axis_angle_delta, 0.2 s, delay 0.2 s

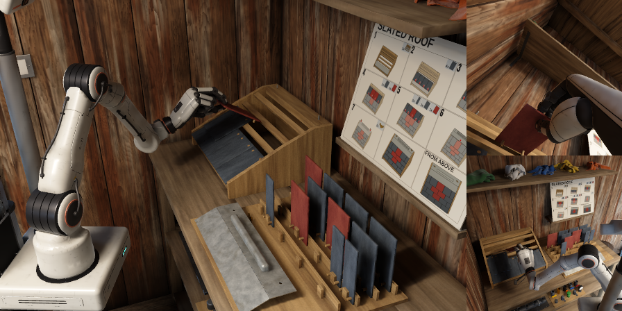R 441 627 257, 89 40 -22, 21 8 98, 0, tips 22 55 176, 35 76 178, 8 77 179, -14 61 79, -31 59 72. Base. Camera 647 -1070 928, -9 88 -46, 100 8 -4

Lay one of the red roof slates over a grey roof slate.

position: 0.8 0.4 -2.1; rotation: 0.34 -0.92 -0.21 1.5; gripper: 0.0; thumb: 0.4 2.5 -0.9; index: -0.4 -1.4 -0.6; middle: -0.1 -1.4 -0.8; ring: 0.0 0.0 -0.1; little: 0.1 0.0 0.1
base: 0.0 0.0 0.0
